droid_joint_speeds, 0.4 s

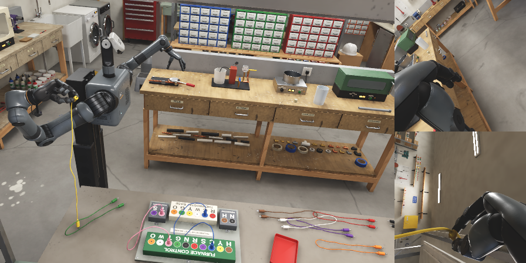R joints -53 27 107 112 -19 71 78, 86 -509 634, 94 -33 -9, 32 75 58, 0, tips 14 35 123, 24 58 125, 6 45 63, -14 42 57. L joints -30 64 65 106 86 -92 -12, 332 635 359, 0 0 -100, -100 0 0, 96, tips 17 13 122, 29 -106 123, 6 -107 125, -18 -107 121. Torso joints 757. Base. Camera 611 -1538 1185, -3 85 -53, 99 8 8

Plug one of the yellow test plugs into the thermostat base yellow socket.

[-0.01, 0.11, 0.03, -0.07, 0.09, -0.01, 0.00, 1.00, 0.000, 0.000, 0.000, 0.000, 0.000, 0.000, 0.000, 0.000, 0.000, 0.000, 0.000, 0.000, 0.00, 0.00, 0.00, 0.00, 0.00, 0.00, 0.00, 0.00, 0.000, 0.000, 0.000, 0.000, 0.000, 0.000, 0.000, 0.000, 0.000, 0.000, 0.000, 0.000, 0.000, 0.000, 0.000, 0.000]
